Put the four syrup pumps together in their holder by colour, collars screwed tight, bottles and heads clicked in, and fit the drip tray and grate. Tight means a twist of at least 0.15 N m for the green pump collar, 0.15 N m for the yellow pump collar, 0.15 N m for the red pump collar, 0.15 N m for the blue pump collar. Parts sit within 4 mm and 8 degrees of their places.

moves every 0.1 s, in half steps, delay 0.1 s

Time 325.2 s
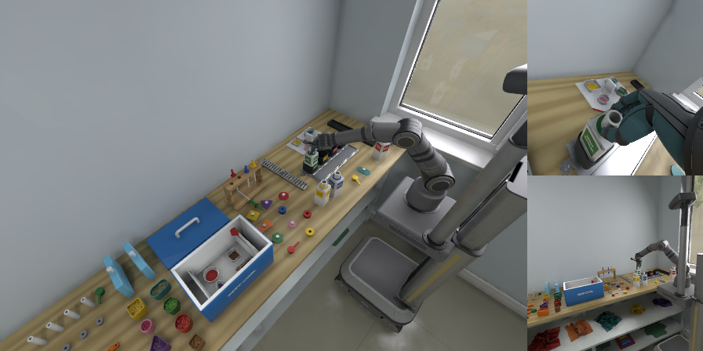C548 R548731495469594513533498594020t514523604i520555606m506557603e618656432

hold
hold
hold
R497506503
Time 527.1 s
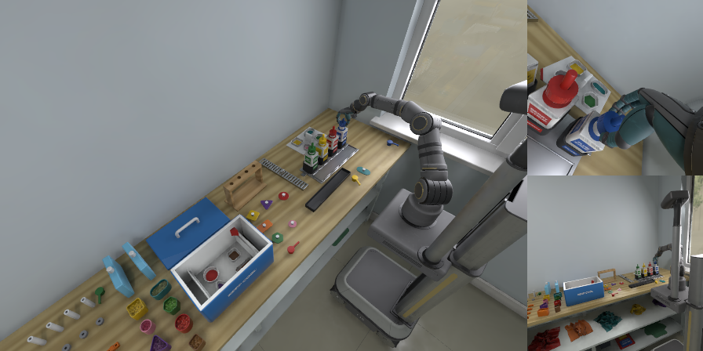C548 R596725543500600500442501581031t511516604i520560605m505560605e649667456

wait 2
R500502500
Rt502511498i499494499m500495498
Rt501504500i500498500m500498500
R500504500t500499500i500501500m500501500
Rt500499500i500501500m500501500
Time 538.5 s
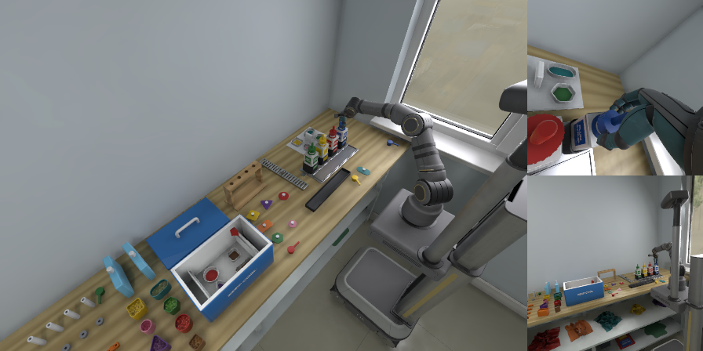C548 R596727543501600500498501600043t513512605i520567606m505567606e639664453

R500498500499390503500
R501496502501392502500
R501494504499390503500
R501496504499402503500
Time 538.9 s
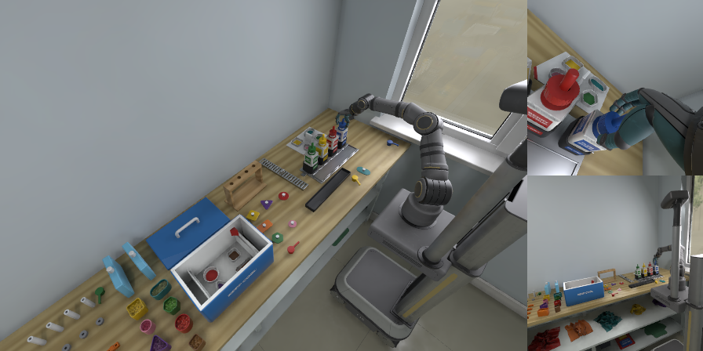C548 R595727543501600500436501577043t513512605i520567606m505567606e654669457

R503500503499434503500
hold
hold
hold
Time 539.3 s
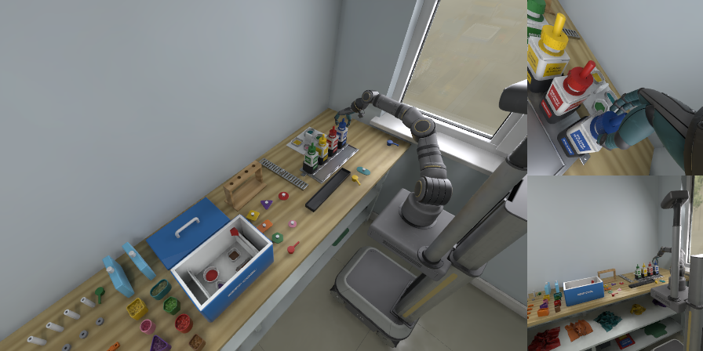C548 R596727543500600500413500549043t513512605i520567606m505567606e656681463

hold
R500500500500500500500t500504500i500496500m500496500
R500502500t500505500i500495500m500495500
Rt500505500i500495500m500495500
R500500500500506500500t500501500i500494500m500495500
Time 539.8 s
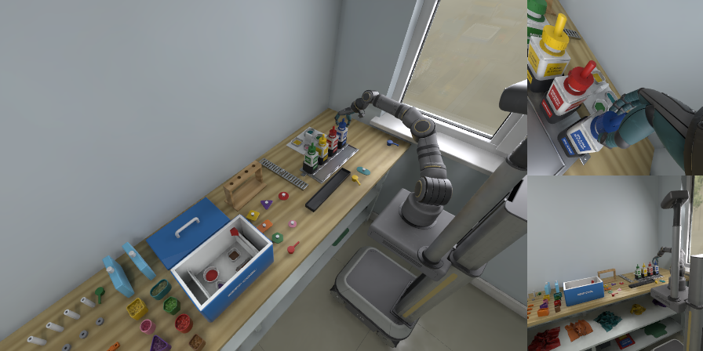C548 R596727543500600500413500549036t513514605i520563606m505563606e656681463

R500500500500538500500t500499500i500494500m500494500e511470485
R500500500500572500500i499499500m500494500
R499502498500598500500t501509499i499497499m500498499
R502500499500606500500t502518496i499494498m500495497
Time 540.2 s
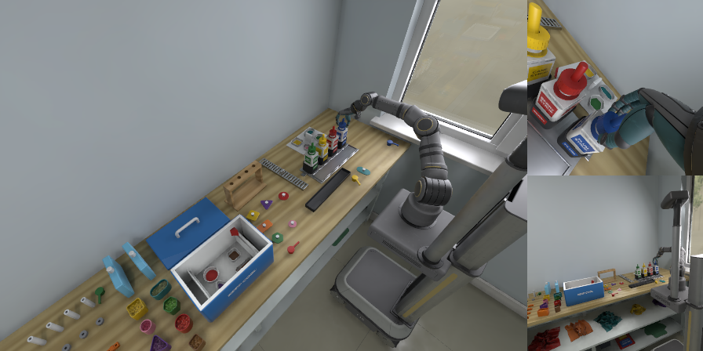C548 R595727543500600500428501570034t512513605i520560606m505560606e657676461

R504500500500610500500t502522494i499490497m500490495
R505498502502612499500t504520496m499488496
R505496502502612499500t507519496i498490498m499486496e411484477
R506494504502606499500t511519496
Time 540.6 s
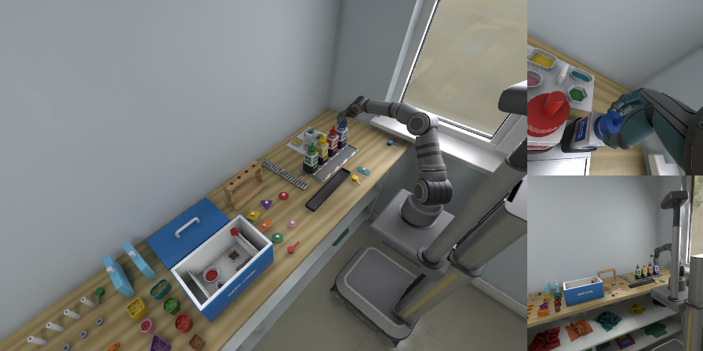C548 R595728543500600499486501599030t506518604i522558605m506562605e645664453

R510496503502576499500m499484495
R506496500502542499500
Rt513520495m499486495
hold
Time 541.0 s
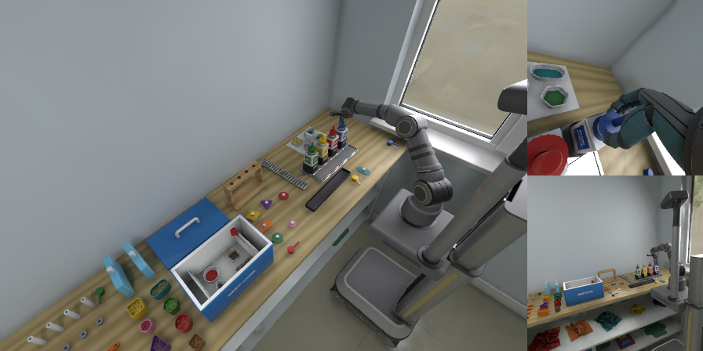C548 R595728543499600500526500597029t505518604i522557605m506562606e634665452

Rt516520495i496491497
R506496500500506500500
R506496500500524500500
R506496498500542500500t517520494i496490497
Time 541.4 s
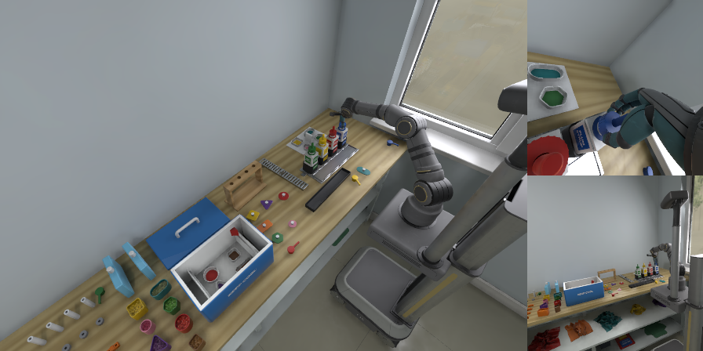C548 R595727543500600500527500596029t506518604i522557605m506561606e634665452

R506498498499538498500
hold
R501498497498510501500
hold
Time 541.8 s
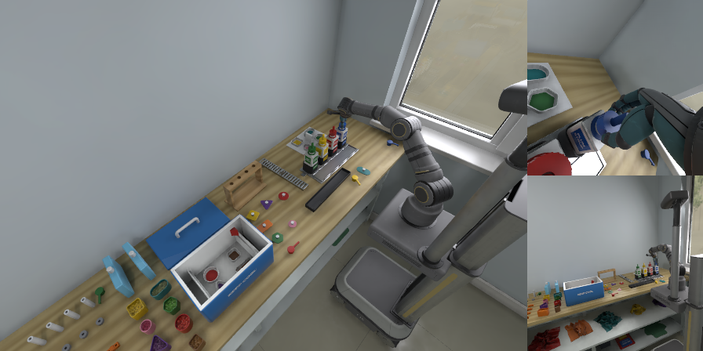C548 R596727543500600501543499590030t508517604i521558605m506560605e630668453

hold
R499498498500524500500
R499498498500542500500
R499498498500540500500
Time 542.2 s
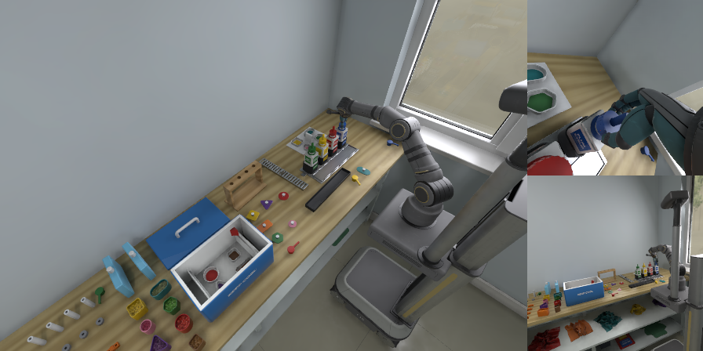C548 R596727543500600500549500587030t509517604i521558605m506560605e629669454

hold
hold
hold
hold
Rt506511498i499495499m499493498
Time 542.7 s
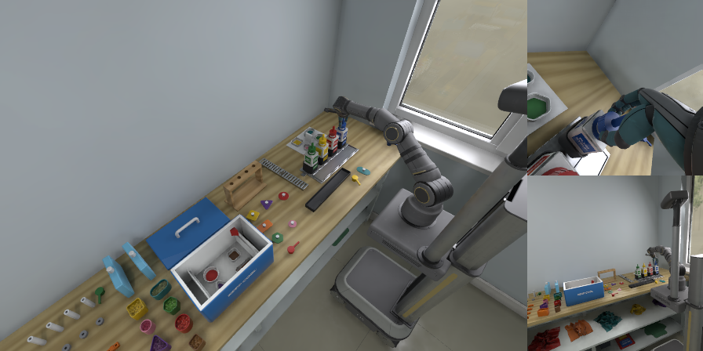C548 R595727543500600500560500580030t513517604i521558605m507561605e625674455

R503500497t501500500i500499500m500499500
Rt500499500i500501500m500501500
R503494497t500498500i499502500m500501500
R503468497t500498500i499502500m500502500
R500436496500498500500t500497500i499502500m500502500
R487406488498486501500t500494500i499508500m499507500
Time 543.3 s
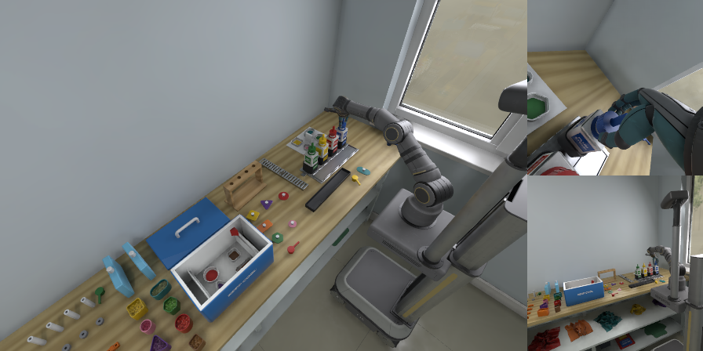C548 R596726543500600500561500579036t512514604i521561606m507564606e625674455

R469396476494472502500m499505500
R443412456493462503500t500497500
R422440439491460506500
R404470428490460506500
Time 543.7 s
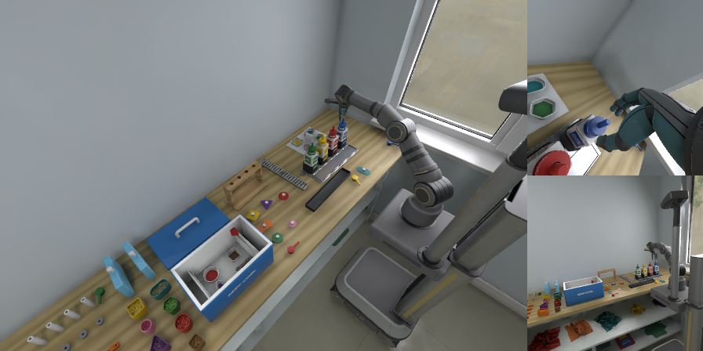C548 R591710539499600498550502587047t512509604i520569606m506569606e625669452

R398490423487464505500e488486481
R397506421486466503500
R397514421484470504500
R397520421484470504500
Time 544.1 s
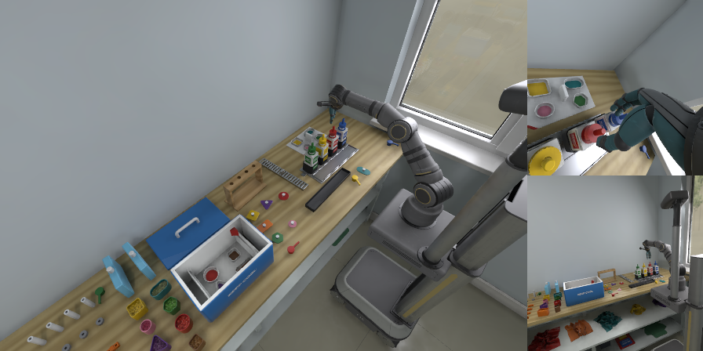C548 R573706526497600491529510595047t512509604i520569606m506569606e623665448

R399522420484470504500
R402524417486470502500
R405524413486470502500
R408526410486470502500
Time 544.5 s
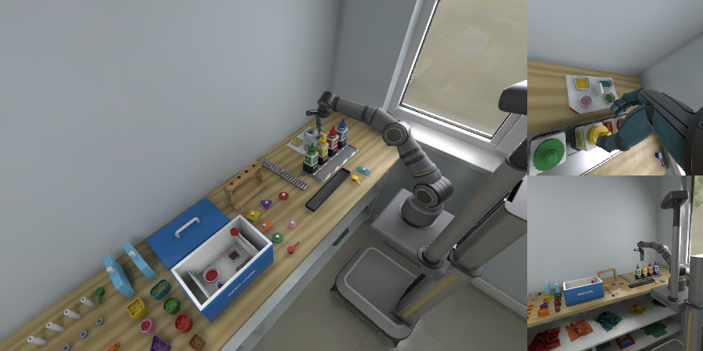C548 R555710511498598481510519598047t512509604i520569606m506569606e617667445

R411524408486470502500
R416524404487470501500
R419524401488468498500
R422526398488468498500
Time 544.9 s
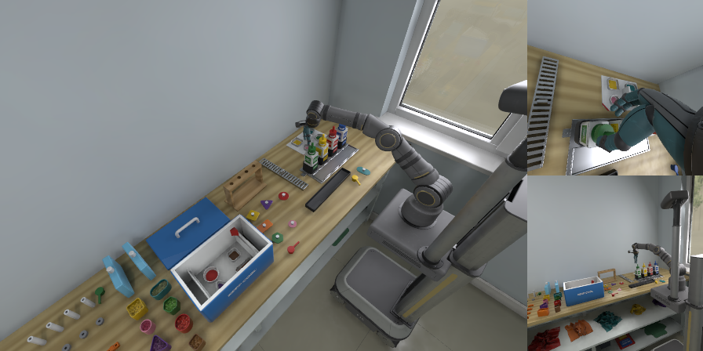C548 R539714495502596473492527596047t512509604i520569606m506569606e610671442

R427526394488468498500
R433526391491468499500
R437526387493468499500e472516473
R443526385493466499500
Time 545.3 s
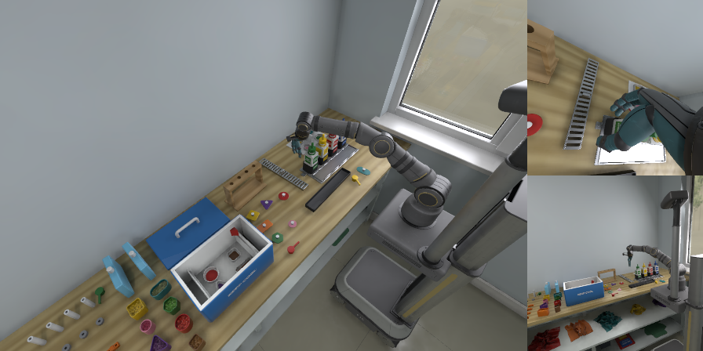C548 R526719476509594468474533591047t512509604i520569606m506569606e603674437

R447526383493466499500
R452526381496466500500
R457524377497468499500
R465524374500468500500
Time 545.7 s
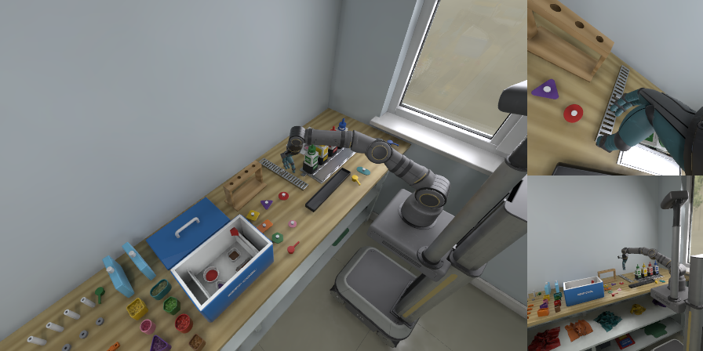C548 R516724455517593468457537582047t512509604i520569606m506569606e598677431

R471524374501466502500
R477526373503466503500
R483524371505468507500
R488524369509468512500
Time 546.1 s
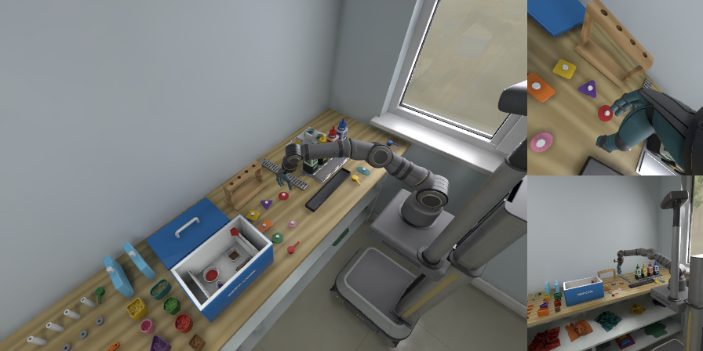C548 R510729433523593473440536572047t512509604i520569606m506569606e596675425

R493522369513468516500e509468468
R499524369515468520500
R504524369515468522500
R505526369516468524500
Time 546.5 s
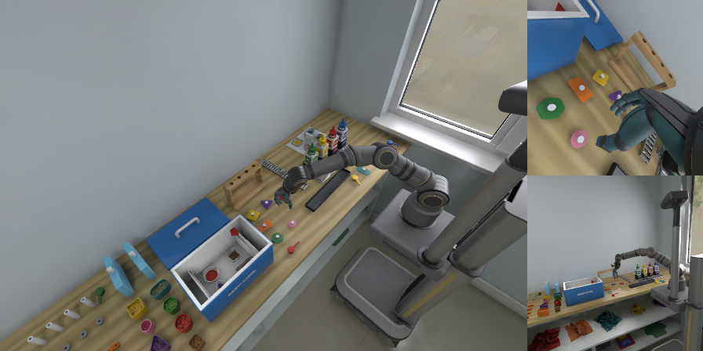C548 R508733410520597484425525561047t512509604i520569606m506569606e597670418

R506528370514468524500
R506534375512468525500
R508542385511468522500
R506548413507472517500
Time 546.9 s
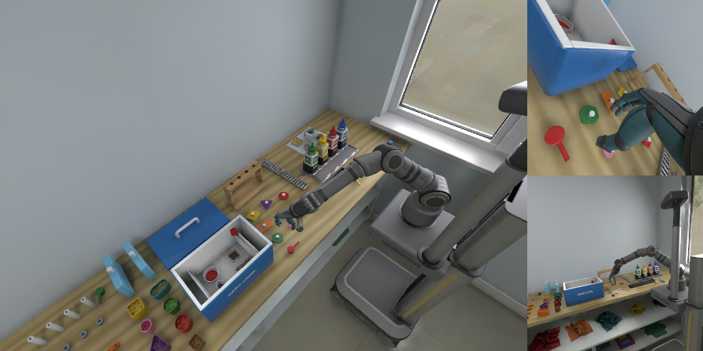C548 R508739387507600496412508546047t512509604i520569606m506569606e598666409

R504550447504478509500
R502536478
R500518496
hold
